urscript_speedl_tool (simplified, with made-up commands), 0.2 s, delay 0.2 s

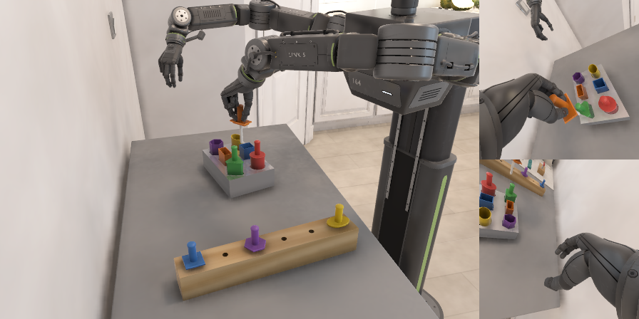R -222 371 1244, 0 100 0, -30 0 -95, 48, tips 13 9 105, 20 70 106, 5 70 105, -8 34 55, -18 33 50. L -12 373 923, 0 100 0, 73 0 -69, 9, tips 12 -29 104, 20 -51 106, 5 -50 105, -9 -36 47, -18 -35 43. Base. Camera 610, -2 47 88, 100 4 0

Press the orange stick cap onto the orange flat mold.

right: speedl(in_tool([-0.001, -0.001, 0.001, 0.00, 0.00, 0.00]), a=5)
right: rq_move(102)
right: set_thumb([0.000, 0.000, 0.000])
right: set_index([0.000, 0.000, 0.000])
right: set_middle([0.000, 0.000, 0.000])
right: set_ring([0.000, 0.000, 0.000])
right: set_little([0.000, 0.000, 0.000])
left: speedl(in_tool([0.014, -0.155, 0.103, -0.01, -0.01, 0.64]), a=5)
left: rq_move(255)
left: set_thumb([0.000, 0.000, 0.000])
left: set_index([0.000, 0.000, 0.000])
left: set_middle([0.000, 0.000, 0.000])
left: set_ring([0.000, 0.000, 0.000])
left: set_little([0.000, 0.000, 0.000])
set_base([0.000, 0.000, 0.00])
